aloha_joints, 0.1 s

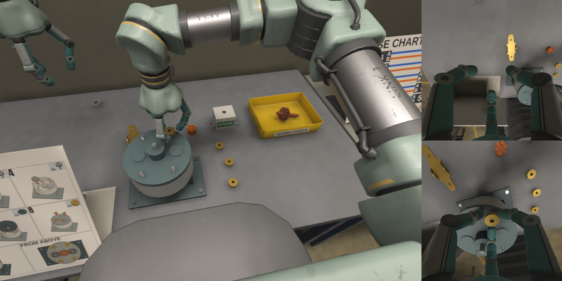R joints 101 9 -98 95 -111 101 10, 462 28 171, 0 0 -100, -72 -69 0, 34, tips 0 -25 147, 22 12 147, -22 12 146. L joints 116 33 -110 68 -107 115 -66, 590 274 290, 0 0 -100, 50 -87 0, 59, tips 0 37 147, 33 -19 147, -32 -19 147. Torso joints 345. Camera 101 -12 572, 60 -11 -79, -18 -98 0
[2.023, 0.583, -1.912, 1.188, -1.860, 1.999, -1.154, 0.41, 0.000, 0.037, 0.147, 0.033, -0.019, 0.147, -0.032, -0.019, 0.147, 1.765, 0.159, -1.702, 1.657, -1.937, 1.757, 0.167, 0.24, 0.000, -0.025, 0.147, 0.022, 0.012, 0.147, -0.022, 0.012, 0.146, 0.345]

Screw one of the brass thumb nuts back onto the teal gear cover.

[2.023, 0.583, -1.912, 1.188, -1.860, 1.999, -1.154, 0.41, 0.000, 0.037, 0.147, 0.033, -0.019, 0.147, -0.032, -0.019, 0.147, 1.805, 0.153, -1.753, 1.657, -1.873, 1.692, -0.434, 0.24, 0.000, -0.024, 0.147, 0.021, 0.012, 0.147, -0.021, 0.012, 0.147, 0.345]
